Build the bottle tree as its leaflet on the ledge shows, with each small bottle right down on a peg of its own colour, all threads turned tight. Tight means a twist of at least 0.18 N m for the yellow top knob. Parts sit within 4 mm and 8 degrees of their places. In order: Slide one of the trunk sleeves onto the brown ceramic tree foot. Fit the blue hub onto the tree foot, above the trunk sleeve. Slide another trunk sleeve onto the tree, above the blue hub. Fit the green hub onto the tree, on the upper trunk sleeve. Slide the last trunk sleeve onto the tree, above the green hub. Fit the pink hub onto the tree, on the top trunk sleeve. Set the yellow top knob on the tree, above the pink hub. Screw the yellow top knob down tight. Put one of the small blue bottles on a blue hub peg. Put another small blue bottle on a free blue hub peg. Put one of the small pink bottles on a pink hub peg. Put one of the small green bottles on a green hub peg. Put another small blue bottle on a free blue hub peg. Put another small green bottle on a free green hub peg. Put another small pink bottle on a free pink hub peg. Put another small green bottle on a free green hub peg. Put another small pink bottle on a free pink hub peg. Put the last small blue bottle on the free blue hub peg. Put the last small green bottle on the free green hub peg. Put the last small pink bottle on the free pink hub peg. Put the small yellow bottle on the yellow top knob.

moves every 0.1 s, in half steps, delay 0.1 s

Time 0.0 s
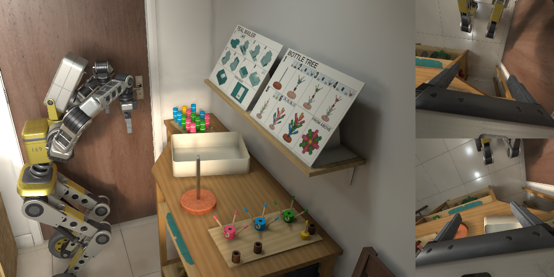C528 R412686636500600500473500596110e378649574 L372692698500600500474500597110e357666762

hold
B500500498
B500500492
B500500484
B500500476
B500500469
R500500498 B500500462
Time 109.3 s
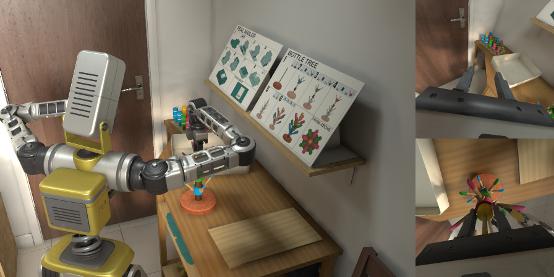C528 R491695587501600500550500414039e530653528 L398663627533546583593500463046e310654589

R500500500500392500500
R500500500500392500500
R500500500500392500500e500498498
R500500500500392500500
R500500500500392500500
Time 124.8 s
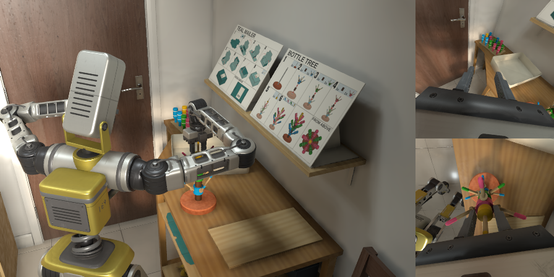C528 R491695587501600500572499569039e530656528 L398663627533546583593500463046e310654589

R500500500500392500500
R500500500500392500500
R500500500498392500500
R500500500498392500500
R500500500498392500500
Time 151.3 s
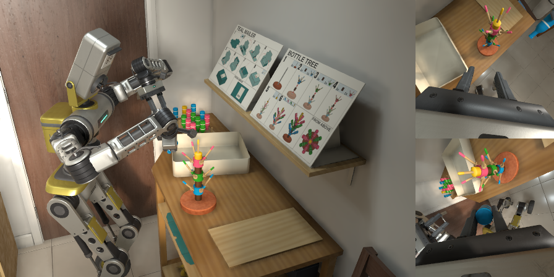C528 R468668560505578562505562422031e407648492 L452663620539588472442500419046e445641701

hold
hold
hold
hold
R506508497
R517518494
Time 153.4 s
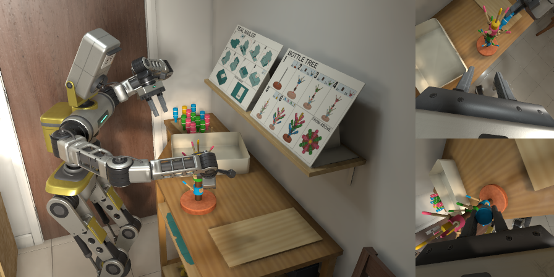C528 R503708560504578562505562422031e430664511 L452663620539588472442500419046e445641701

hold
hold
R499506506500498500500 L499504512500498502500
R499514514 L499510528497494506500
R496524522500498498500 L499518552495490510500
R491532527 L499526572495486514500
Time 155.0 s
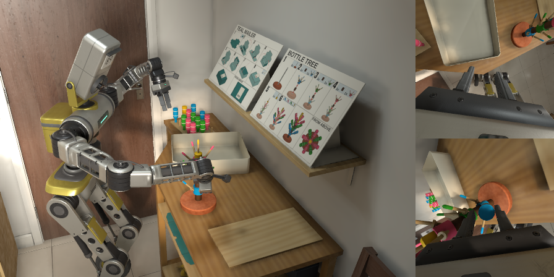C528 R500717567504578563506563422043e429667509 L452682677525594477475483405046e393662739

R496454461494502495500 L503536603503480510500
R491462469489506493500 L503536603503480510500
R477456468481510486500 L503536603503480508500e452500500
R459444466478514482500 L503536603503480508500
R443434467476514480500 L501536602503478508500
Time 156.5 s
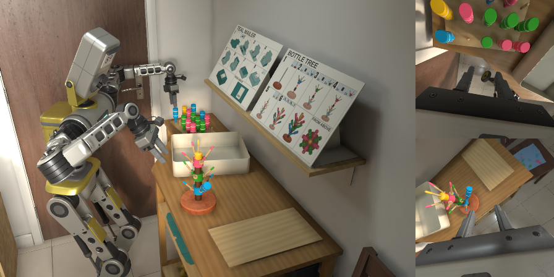C528 R460668541556583501491507401043e387644485 L453713760507600495544492410046e382661740

R478480482489504493500 L499542596505468509500
R491492491 L500538590505470507500
R498498498498502500500 L499534580506474505500
L499524558504480504500
R500500500 L503514534504488502500
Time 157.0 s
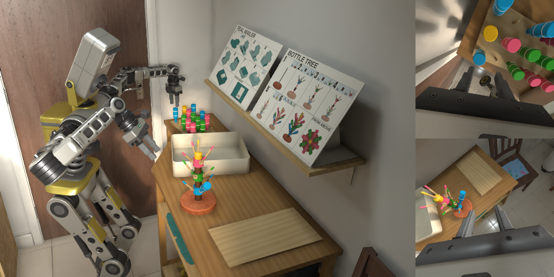C528 R456665538561579493488500401043e385644485 L451724785501600499566499425046e396663739

L505506514
L502502504502498500500
hold
L502500498
hold
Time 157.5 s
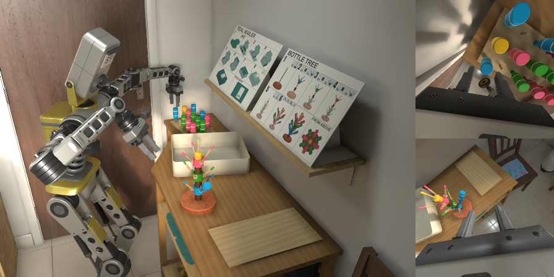C528 R456665538560579493488500401043e385644485 L451725788500600500569500428046e398664739

hold
hold
L500512500
L500524500
L502542500
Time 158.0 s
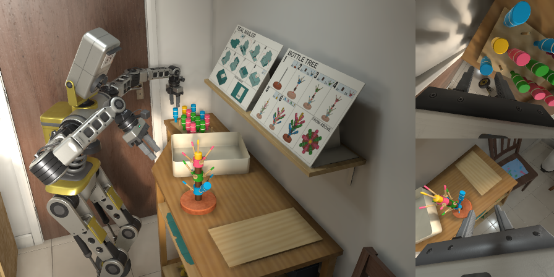C528 R456665538560579493488500401043e385644485 L452727787500600500569500428046e399664739

L502552500
L502546500
L500532500
L500516500
hold
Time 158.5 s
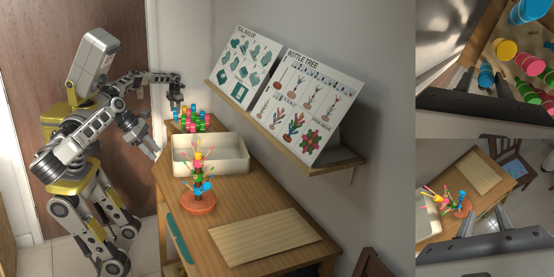C528 R456665538560579493488500401043e385644485 L452737787500600500569500428046e402667738

hold
L500498500500500500481
hold
L500500500
hold
L498498502
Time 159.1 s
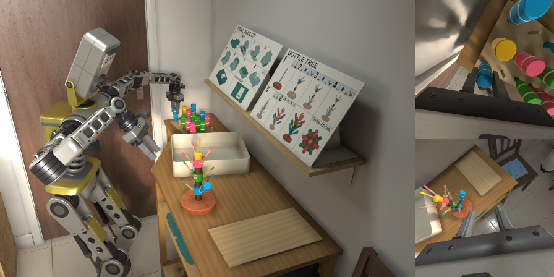C528 R456665538560579493488500401043e385644485 L452737787500600500569500428032e402667738

L498488502500500500495
L498470502
L498450500
L498436498
L499442488498504498500
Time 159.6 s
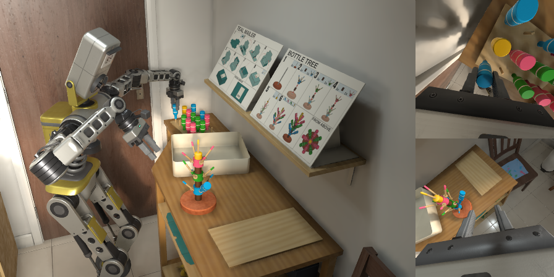C528 R456665538560579493488500401043e385644485 L452728787500600500569500428031e399664739

L503456472497510494500
L505460442495516491500
L506460416495516491500e435490508
L505462398495516491500e437496504
L508466390493516491500
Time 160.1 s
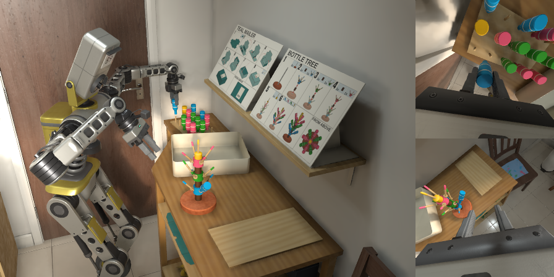C528 R456665538560579493488500401043e385645485 L453716770507600497559493420031e384661740

L510470388493516491500
L513474387493514493500
L513478387493514493500
L515480385493514491500
L515482385493514491500
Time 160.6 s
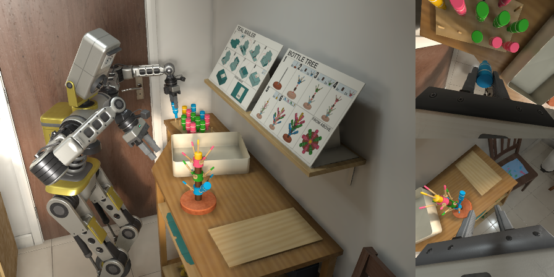C528 R456665538560579493488500401043e386645485 L456709740514599491547485413031e376660740

L517484385493514493500e508510503
L519486385493516493500
L521488385493516491500
L519492387493516491500
L521492387493516491500
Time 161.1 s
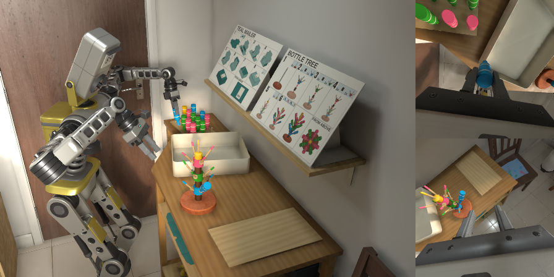C528 R456665538560579493488500401043e385644485 L460706709519597483533477408031e381661740

L523494388493516491500
L525498386493516491500
L525500386493518491500
L526500388493520489500
L528502388491520489500
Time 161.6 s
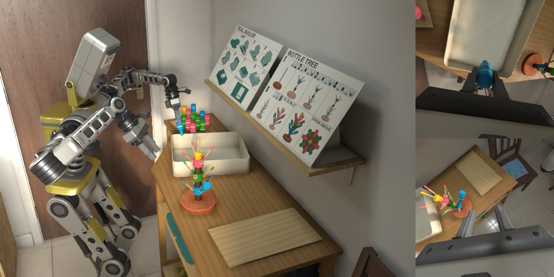C528 R456665538560579493488500401043e385644485 L467705678523594474515470406031e399663739

L528506388491520489500
L528508388491522487500
L526508388491522487500
L526508388489524487500e578512461
L526508388487526485500
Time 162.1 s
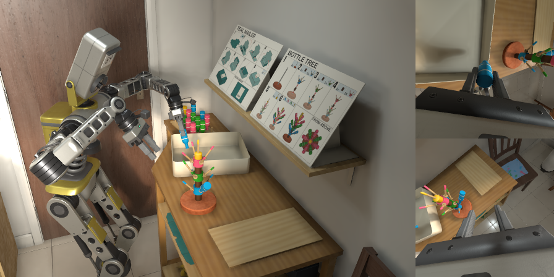C528 R456665538560579493488500401043e385644485 L474707651526589462495462407031e417666732

L526506388488526483500
L522506390487528485500
L516504395489528485500
L511498405489526485500
L506496430491520487500
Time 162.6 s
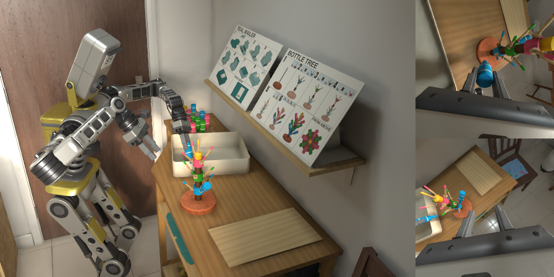C528 R456665538560579493488500401043e386645485 L479708618526579445464455418031e438672716

L504496460495512491500
L501498484e507498493
L500500496e502494498
L502500500498500500500
hold
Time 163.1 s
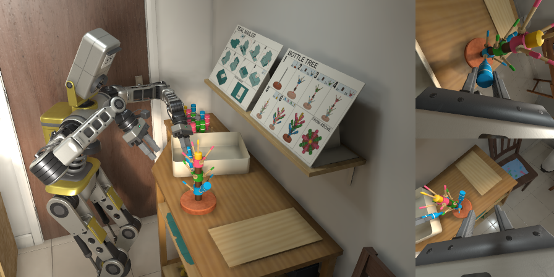C528 R456665538560579493488500401043e385644485 L480708613526577441458455422031e441673713

hold
hold
L501506494
L503514488
L508524481
L510532475
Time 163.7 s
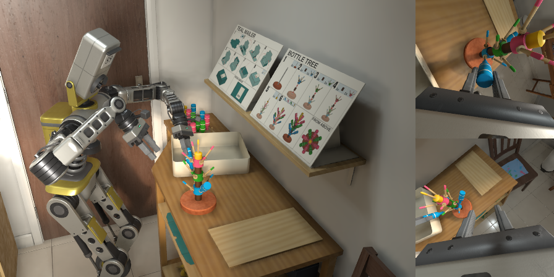C528 R456665538560579493488500401043e385644485 L480710611526576441458454422031e442674711

L513540469
L513540469
L510532475
L507522485500500500512
L503510492
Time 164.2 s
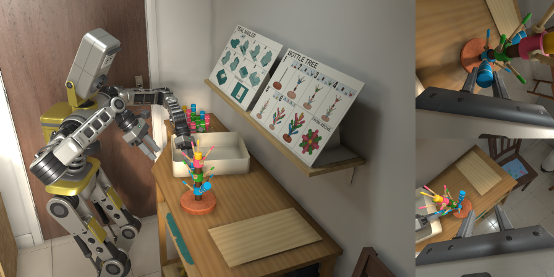C528 R456665538560579493488500401043e385644485 L483719604526577441458454422031e445678705

hold
L500500500
L500498502
L497490508
L493478515
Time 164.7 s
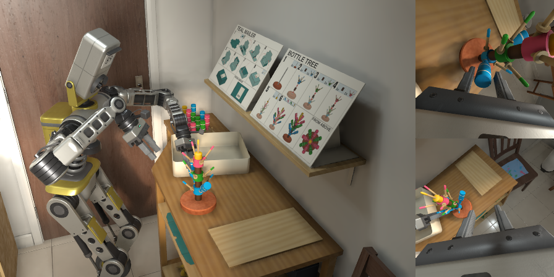C528 R456665538560579493488500401043e385644485 L484719604526577441458454422043e445679705

L487464527
L484454539500500500505
L486458547
L489472553502498502500
L491488572504498504500e457480554
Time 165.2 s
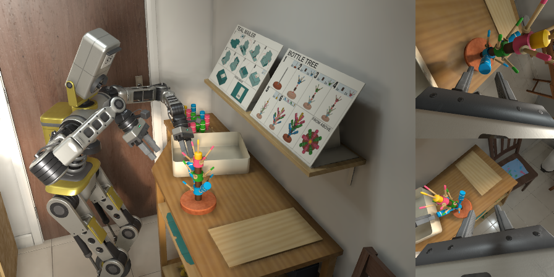C528 R456665538560579493488500401043e385644485 L480710613526577441458454422048e441675712

L491500592504498504500e442482561
L492508604504498504500e432488560
L494512608506498505500e429488556
L496516608507498507500
L494516608509498507500
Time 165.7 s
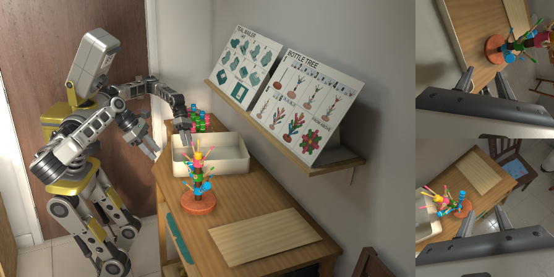C528 R456665538560579493488500401043e385644485 L478711639524580445461456419048e425670727

L496516608510498505500
L496516608510498505500
L496514608511498507500
L494514608513500507500
L494514610513500507500
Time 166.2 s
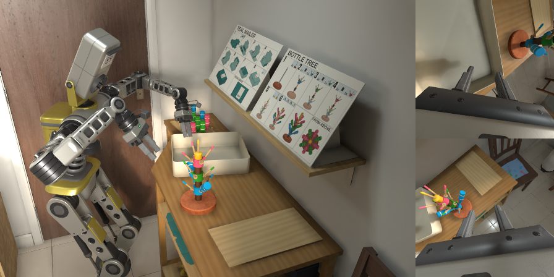C528 R456665538560579493488500401043e385644485 L477715672520587454465463414048e406666737

L496514610513498507500
L496514610515498507500
L496512610517500508500
L494512610519500508500
L494512610521498508500
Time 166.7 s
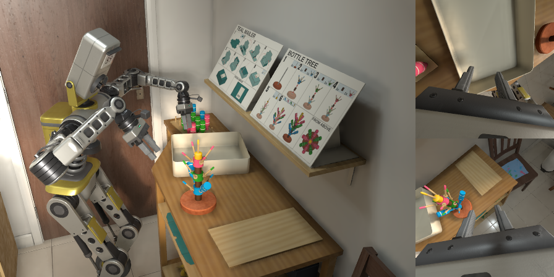C528 R456665538560579493488500401043e385644485 L475719701514593467468473409048e398664739

L496512612523498510500
L496512612523498510500
L496514612523498510500
L496514612525498510500
L497514602525500510500
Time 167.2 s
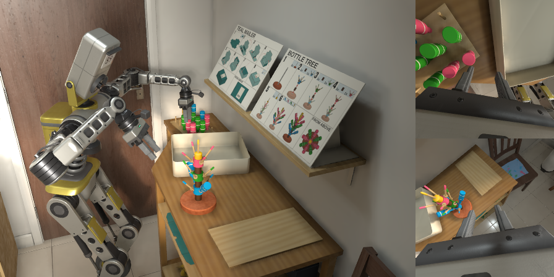C528 R456665538560579493488500401043e385644485 L474722732505599488472490405048e399664739

L496514590523500508500
L498512564516500505500
L498506540510500503500
L500502518506500503500
hold
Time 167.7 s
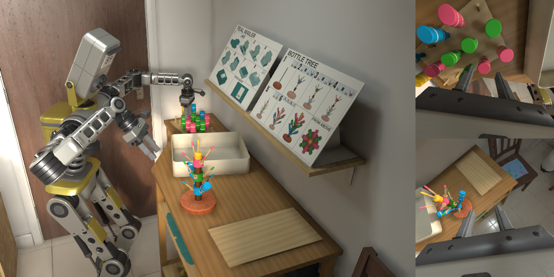C528 R456665538560579493488500401043e385644485 L473725747500600501472501404048e402665738

hold
hold
L500500500
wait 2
L500512500
L500524500
L500542500
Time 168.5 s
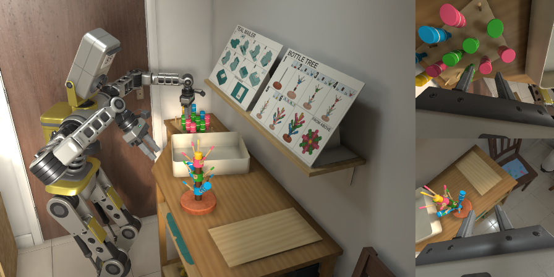C528 R456665538560579493488500401043e385644485 L473726748500600501472501404048e402666738

L500554500500500498500
L500548500
L500532500
L500516500
hold
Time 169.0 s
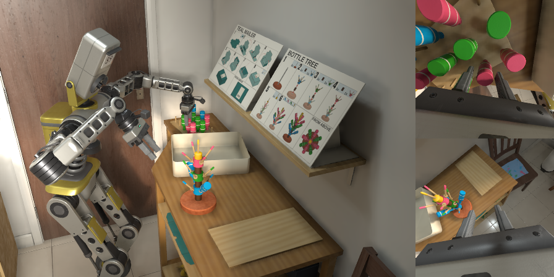C528 R456665538560579493488500401043e385644485 L474737748500600501472501404048e403667738

hold
L500498500500500500479
hold
hold
hold
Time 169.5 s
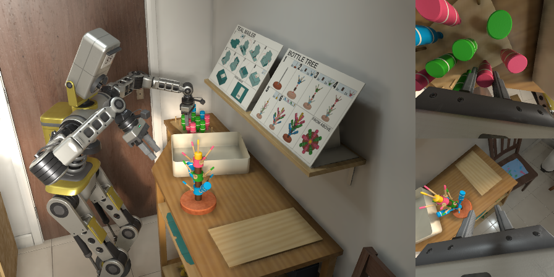C528 R456665538560579493488500401043e385644485 L474737748500600501472501404033e403668737

L500498500
L500486500500500500493
L500470500500500500504
L500448500
L498434498
L494436483498498500500
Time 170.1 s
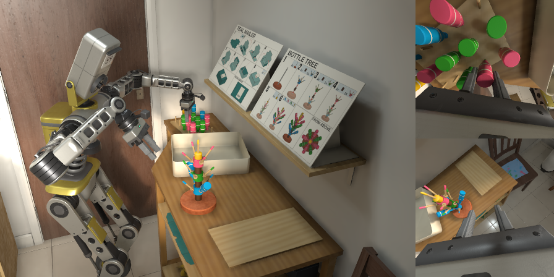C528 R456665538560579493488500401043e385644485 L473727747501600501472501404033e402666738

L489444465494498497500
L481446440492500497500
L473446419492500497500
L475446405492500495500
L477450397490500495500
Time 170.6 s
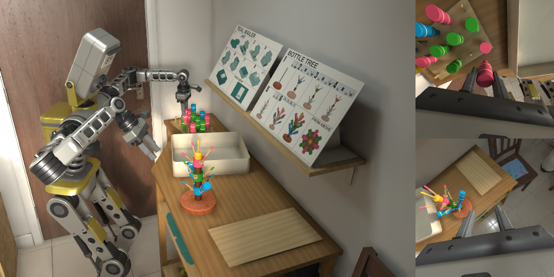C528 R456665538560579493488500401043e385644485 L469714733503600497473498404033e396663739

L484454394490500495500
L488456392488500497500
L492458389488500497500
L498460389488502495500
L504462390488502495500
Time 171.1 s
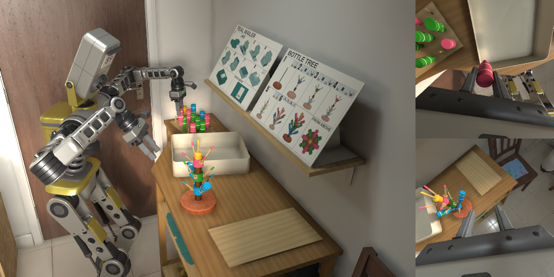C528 R456665538560579493488500401043e385644485 L465701704508599488472491404033e395662739

L506464388486502495500
L512468389486502495500e562508484
L516468389487502493500e568506478
L523468388485502493500e573506473
L524470388485502493500e575504467
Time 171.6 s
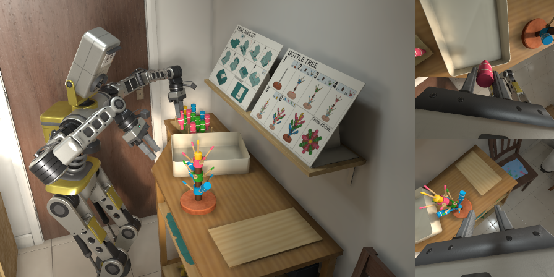C528 R456665538560579493488500401043e385644485 L468692674513596477469481407033e410664735

L528470390483502492500
L530470390483504492500
L532470391481504490500
L530470390481504490500
L528466390479504490500
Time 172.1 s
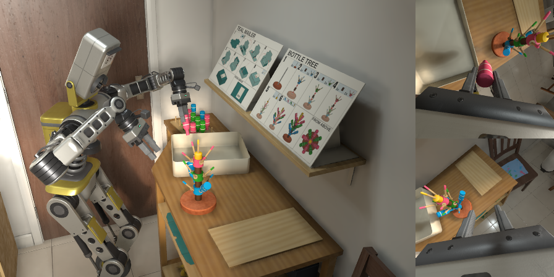C528 R456665538560579493488500401043e385644485 L477683641520589459464468412033e434665720

L524464390477504488500
L514464397477504488500
L505464408479504490500
L500472434485502493500
L498482460490502495500
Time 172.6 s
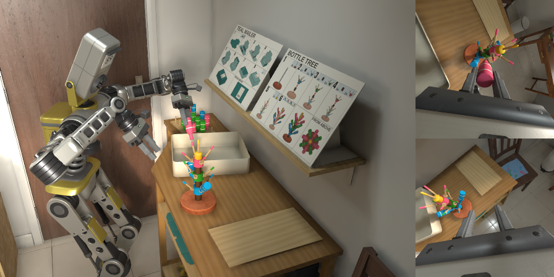C528 R456665538560579493488500401043e385644485 L480674615526578443458456420033e446665707

L498490482
L498496496498500500500
L500500500
hold
hold
L502508496
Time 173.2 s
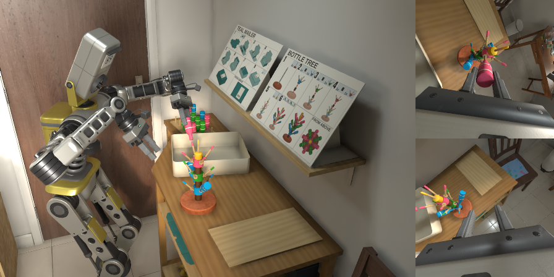C528 R456665538560579493488500401043e385644485 L480673613526577441458455422033e446665706

L505516488
L508526481
L510532475
L513540471
L515542469
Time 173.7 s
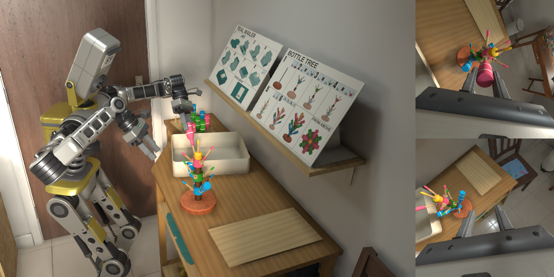C528 R456665538560579493488500401043e385644485 L481679608526577441458455422033e448668702

L512534475
L508522483500500500510
L503510492
hold
hold
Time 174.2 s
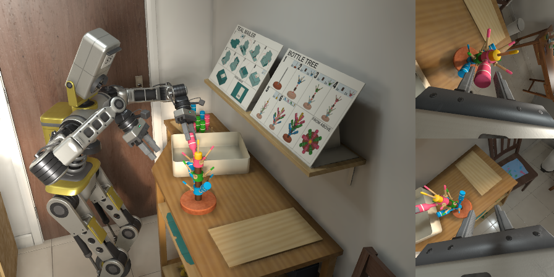C528 R456665538560579493488500401043e385644485 L484685603526577441458454422043e450671699

L500498502
L497490508
L492478517
L487460531
L484450541502500500505e485468531
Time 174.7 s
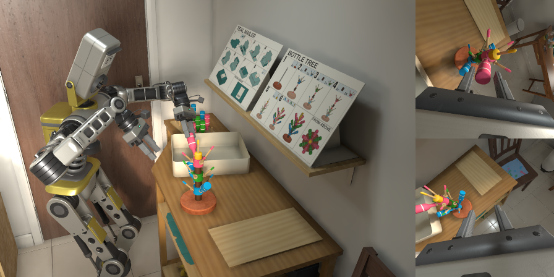C528 R456665538560579493488500401043e385644485 L483682606526577441458454422043e449670701

L483460551506500499500e481468534
L484480559513498495500e479482534
L483502579514494495500e463492553
L479516598514490495500e446498567
L478522610513488493500
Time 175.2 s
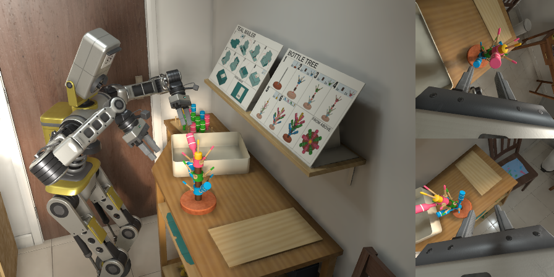C528 R456665538560579493488500401043e385644485 L477677626531581450460464416048e439664715

L476528610511488493500
L476530608511488495500
L476532608511488495500
L476532608509486495500
L474532608509484495500
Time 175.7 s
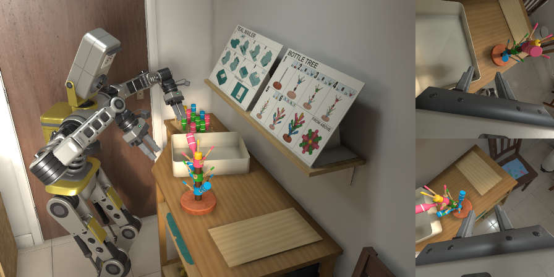C528 R456665538560579493488500401043e385644485 L471685656541583462468474409048e412665735

L474532608511484493500
L474534608511484493500
L474536608509482493500
L474536608509480493500e374472496
L476536608509480493500
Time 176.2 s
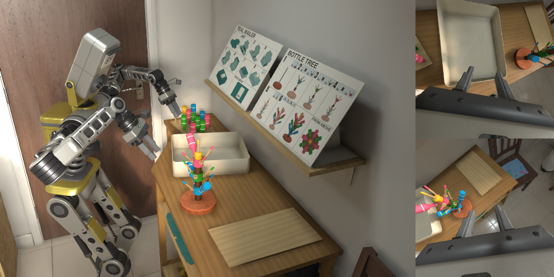C528 R456665538560579493488500401043e385644485 L464694685552582477482484403048e376656739

L476536608509478493500
L478540610509476493500
L480540609509476493500
L482542609509474493500
L484544609509472493500e463494483
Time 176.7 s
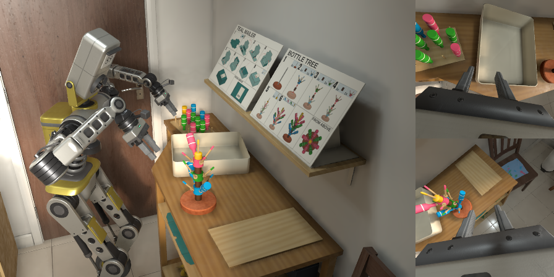C528 R456665538560579493488500401043e385644485 L458705715561579495503492400048e355651733

L488546607509470491500e475508490
L494548608511470491500
L502552607511468491500
L509556601509466493500
L513556594509466493500
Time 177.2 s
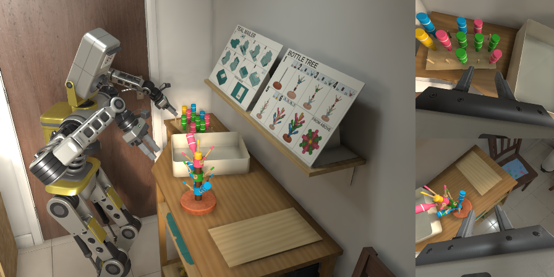C528 R456665538560579493488500401043e385644485 L457719744565573520531499405048e353655733

L518550582509470493500
L519536558507478495500
L513522533504486496500
L507510515502492498500
hold
